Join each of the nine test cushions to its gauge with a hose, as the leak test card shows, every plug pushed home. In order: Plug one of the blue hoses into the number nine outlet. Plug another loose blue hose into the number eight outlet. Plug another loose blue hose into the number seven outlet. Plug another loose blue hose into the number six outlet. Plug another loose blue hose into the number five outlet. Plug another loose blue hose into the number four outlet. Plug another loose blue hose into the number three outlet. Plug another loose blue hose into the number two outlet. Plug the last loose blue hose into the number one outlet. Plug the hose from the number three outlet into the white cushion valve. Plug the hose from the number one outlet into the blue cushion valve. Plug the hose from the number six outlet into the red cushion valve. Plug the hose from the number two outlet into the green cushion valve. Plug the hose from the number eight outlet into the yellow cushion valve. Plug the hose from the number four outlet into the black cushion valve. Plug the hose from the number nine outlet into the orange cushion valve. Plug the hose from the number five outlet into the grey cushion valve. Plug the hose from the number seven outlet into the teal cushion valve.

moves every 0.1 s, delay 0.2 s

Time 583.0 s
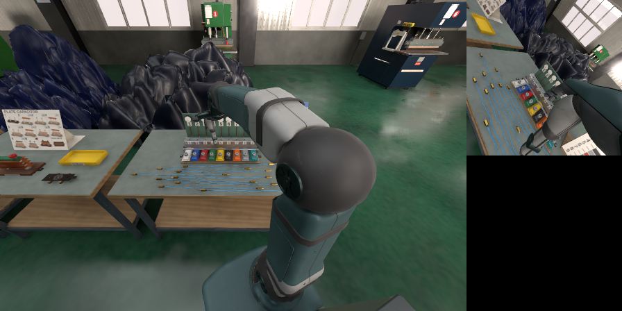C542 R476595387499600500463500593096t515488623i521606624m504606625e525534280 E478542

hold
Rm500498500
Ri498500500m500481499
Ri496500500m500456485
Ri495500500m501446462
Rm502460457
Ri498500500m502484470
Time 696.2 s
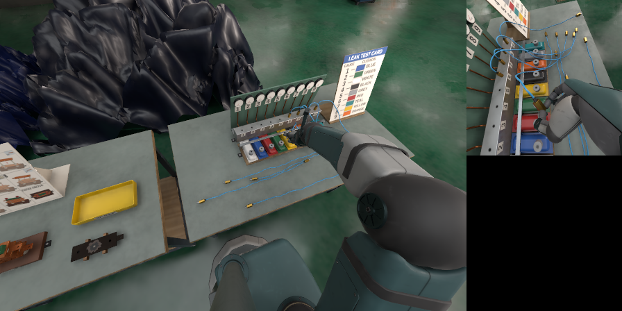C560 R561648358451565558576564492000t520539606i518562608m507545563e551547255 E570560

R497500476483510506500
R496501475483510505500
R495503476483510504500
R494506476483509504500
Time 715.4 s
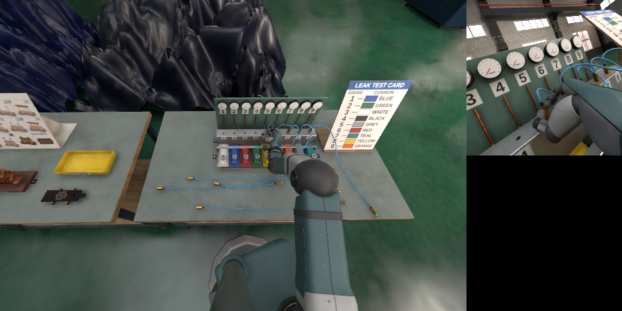C560 R544670388449533580577477559000t522538605i519561607m507545563e547587284 E570560

Rt496499498i500497498m500499506
Rt496491502i499505500m500499509
Rt496490501i499506501
Rt497491501i499506501m499500507
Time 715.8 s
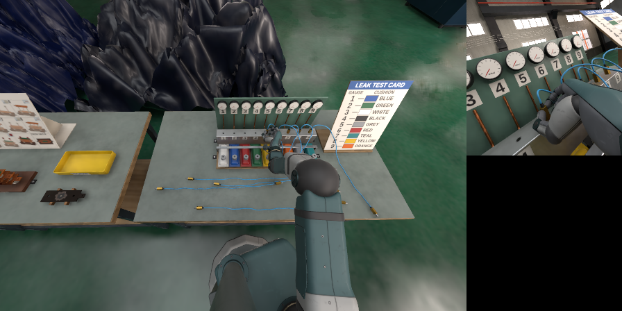C560 R544669387449533579578478559003t519535605i518562607m507544569e547586283 E570560

Rt499496500i499504501m499500506
Rt500499500
R501500498
R507496487500501501500m500500501
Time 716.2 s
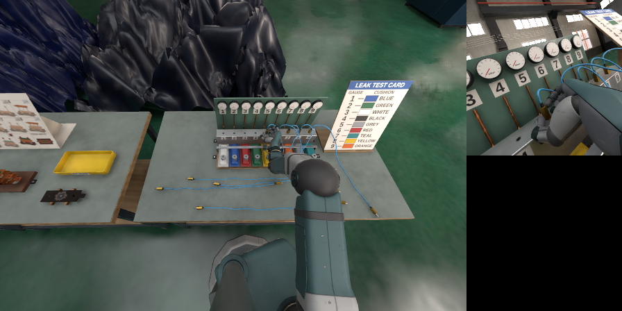C560 R544669387449533579578477559013t517527606i517567608m506544576e547586283 E570560

R515489475500503501500t500501500
R520478468497504503500m500500499
R519470469494504505500m500500498
R512472476490504508500i500499500
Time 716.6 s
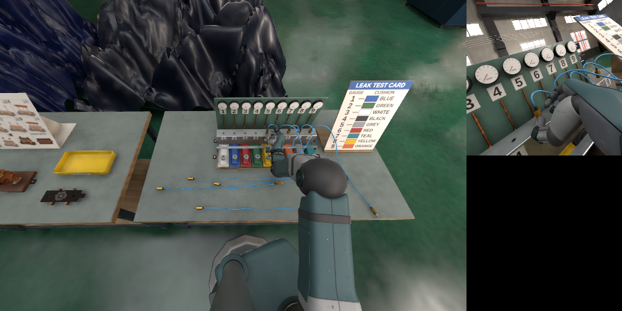C560 R549665379451534581580480557013t517528606i517568608m506544577e549578279 E570560

R507480482486504510500m500500498
R505488486484504512500t501504499i501496498m500500498
R504491488484504512500t500501500i500499500m500500499
R503493489484505511500t500505498i501495498m500500498
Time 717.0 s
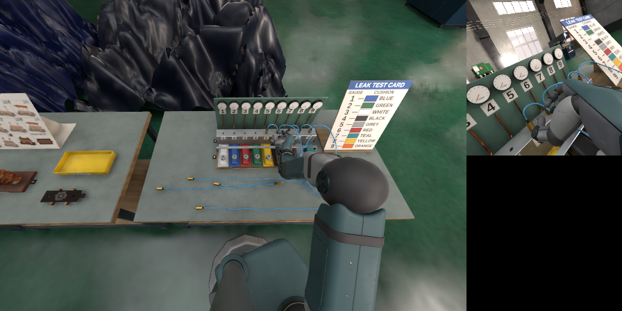C560 R553657371451541577584500554011t517529606i517566608m506544574e550562270 E570560

R503495490484505511500t501509496i502491496m500500497
R503497490484505510500t500500499i500498500m500500501
R502497491484506510500t500496502i499503502
R502498491484506510500
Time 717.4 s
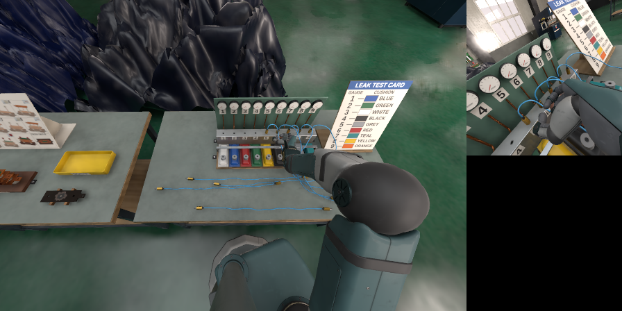C560 R554655365449550570586528543003t518534604i518561606m506543573e550554263 E570560

R503499490484507509500t500497502
R503499490484507509500
R503500490484508509500
R503500491484508508500
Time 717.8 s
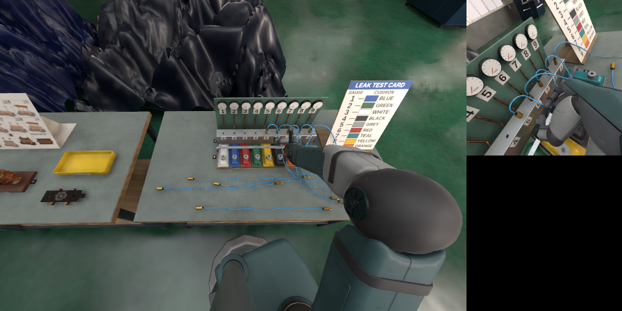C560 R555655362448557564584546528009t518530606i518564608m506543574e549549258 E570560

R503501491484508508500
R503501491484509507500
R503501490484509507500
R502502490484509506500
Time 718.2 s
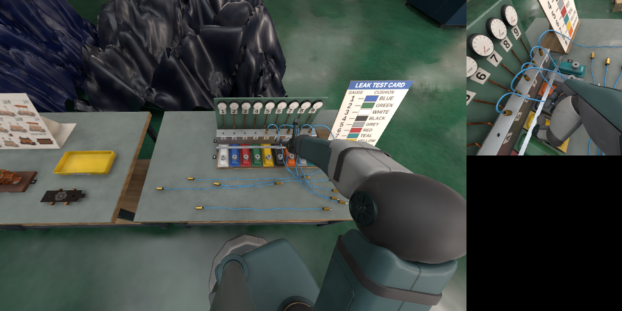C560 R556655358448564556580560506009t518530607i518564608m506543574e550548257 E570560

R502502491484509506500
R502502491484510505500
R503502491483510505500
R503503491483510504500
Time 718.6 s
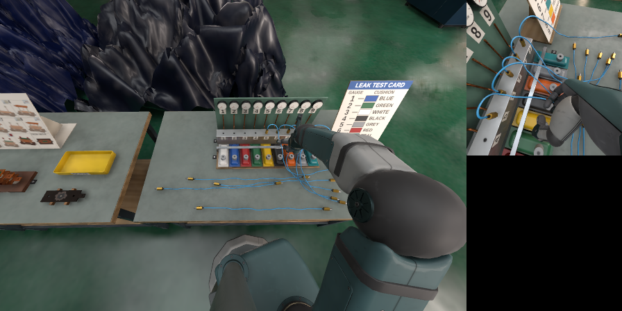C560 R557656353449572548574565481009t518530607i518564608m506543574e550550259 E570560

R502504491483510504500
R502504491484510503500
R502505491484510503500
R502506491483510502500
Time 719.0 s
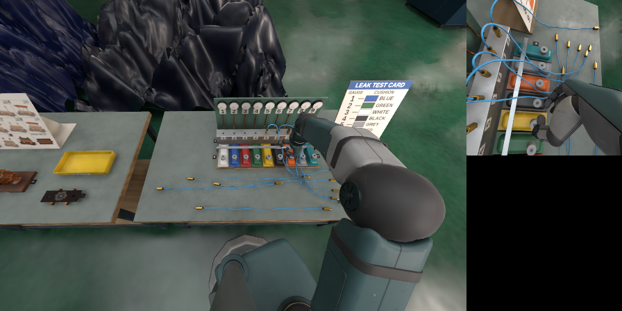C560 R558658348452580536564560452009t518530607i518564608m506543574e551554263 E570560

R502506492483510502500
R502506492483510501500
R502507491483510500500
R502508491483510500500
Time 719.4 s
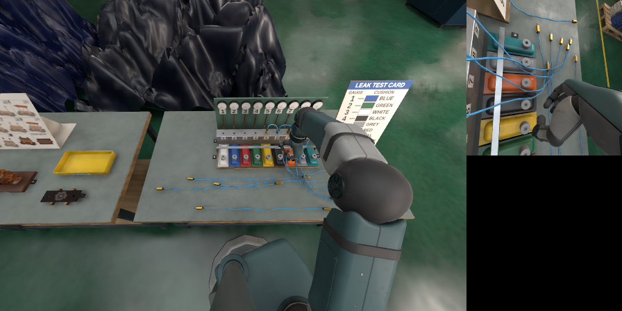C560 R559661345454586524555549433009t518530607i518564608m506543574e552562270 E570560

R502509491483509499500
R502510492483509499500
R502511492483509498500
R502512492483509498500
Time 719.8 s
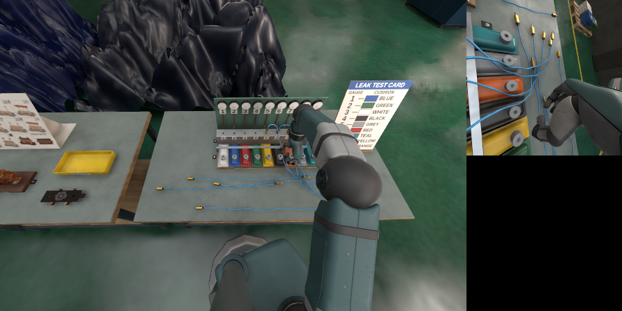C560 R560665340458591507544527414009t518530607i518564608m506543574e553573277 E570560

R502512492483508497500
R501508494489505498500
R501504497
hold
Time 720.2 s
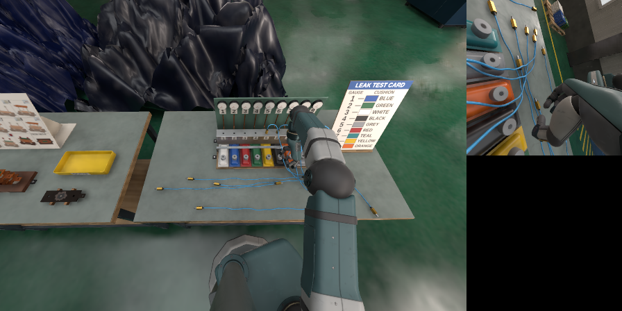C560 R560669337461592494536509407009t518530607i518564608m506543574e554587282 E570560

hold
hold
B495500492
B487500477
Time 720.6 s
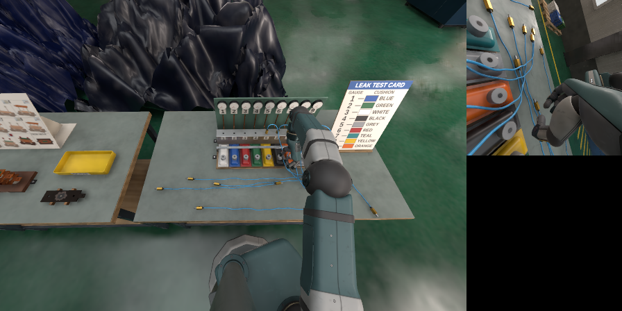C560 R560669337461592493536509407009t518530607i518564608m506543574e554587282 E570560

B478501460
R500499499 B470501446
R502500499 B464502435
R501500499500500500500 B460503428
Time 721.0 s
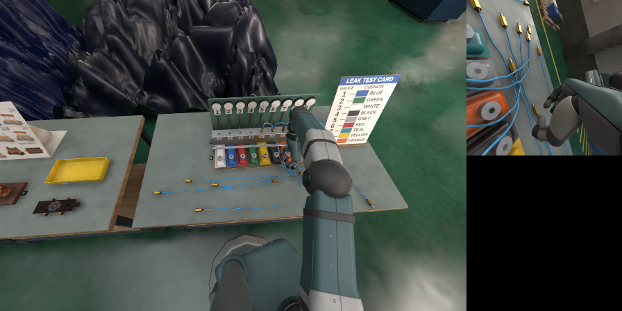C560 R560669337461592493536509407009t518530607i518564608m506543574e554587282 E570560

B459503425
B460503429
B463502436
B469502446
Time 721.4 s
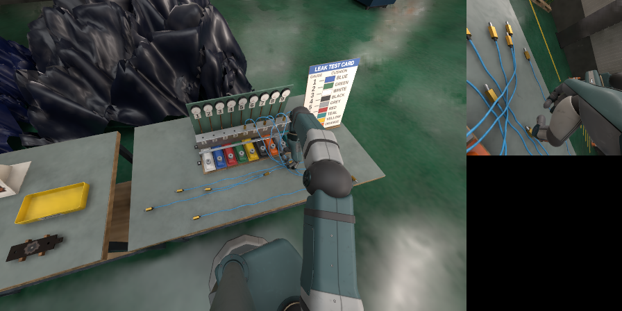C560 R561669337461592494536509407009t518530607i518564608m506543574e555587282 E570560

B476501458
R500500501 B485501474
R499500501 B493501491
R498500501 B493501500
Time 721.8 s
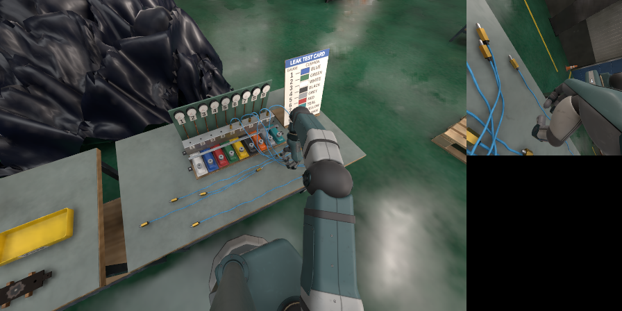C560 R561669337461592494536509407009t518530607i518564608m506543574e555587282 E570560

B485500504
B474500505
B464500507
B455500508
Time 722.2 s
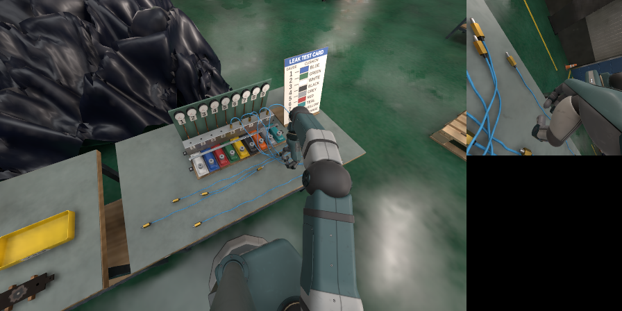C560 R560669337461592493536509407009t518530607i518564608m506543574e554588282 E570560

B447500510
B440500510
B435500511
B431499512
